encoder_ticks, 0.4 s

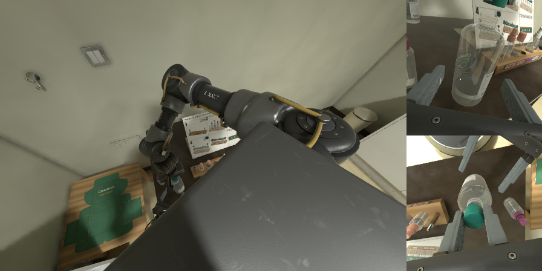R joints 82 6 -128 112 -56 -21 -148, 360 -100 178, 0 -1 -100, 35 94 0, 27. L joints 11 18 -81 74 16 14 -158, 341 -63 75, 47 -86 -22, -88 -48 0, 83. Torso joints 928. Base. Head -44 54. Camera 102 -49 864, 42 -41 -81, -70 -72 0
2981,2122,591,3317,1413,1811,365,27,2169,2248,1128,2885,2230,2208,251,83,928,0,0,2048,1546,2667

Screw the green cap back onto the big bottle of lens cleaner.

2970,2119,588,3301,1419,1808,354,17,2196,2160,1134,2772,2217,2228,263,83,928,0,0,2048,1547,2667
